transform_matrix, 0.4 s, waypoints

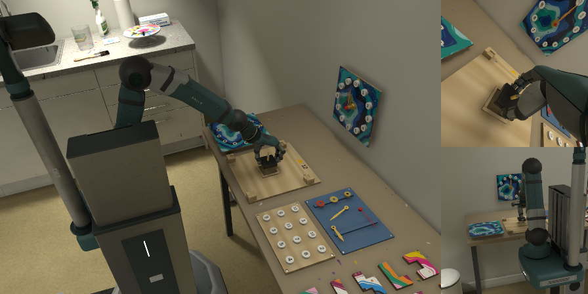R 7 -521 52, -4 0 -100, -9 -100 0, 51, tips 15 13 124, 21 79 126, 4 80 125. Base. Camera -882 -127 872, 77 -19 -61, -30 -95 -9
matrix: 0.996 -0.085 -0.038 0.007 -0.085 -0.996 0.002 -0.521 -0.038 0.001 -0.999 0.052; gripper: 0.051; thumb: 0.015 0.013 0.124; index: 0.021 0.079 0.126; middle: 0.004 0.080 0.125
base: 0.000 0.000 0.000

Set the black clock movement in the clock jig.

matrix: 0.998 -0.049 -0.041 0.026 -0.049 -0.999 0.003 -0.519 -0.041 -0.001 -0.999 0.052; gripper: 0.036; thumb: 0.016 0.030 0.122; index: 0.020 0.067 0.124; middle: 0.004 0.076 0.125
